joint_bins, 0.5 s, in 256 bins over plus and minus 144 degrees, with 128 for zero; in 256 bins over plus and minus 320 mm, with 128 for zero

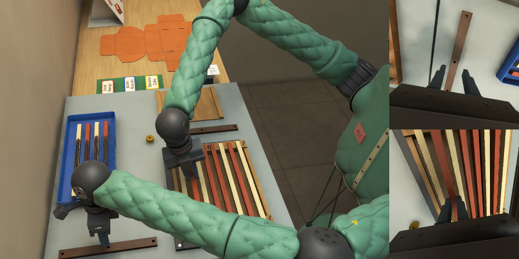R joints 125 18 -121 95 -44 77 150, 725 32 77, -25 1 -97, -97 2 25, 13. L joints 108 27 -106 66 -73 89 36, 980 189 76, 0 0 -100, -2 -100 0, 40. Torso joints 449. Camera 865 814 966, -14 -73 -67, -98 18 0

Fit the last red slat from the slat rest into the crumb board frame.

128 128 128 128 128 128 128 16 128 128 128 128 128 128 128 92 128
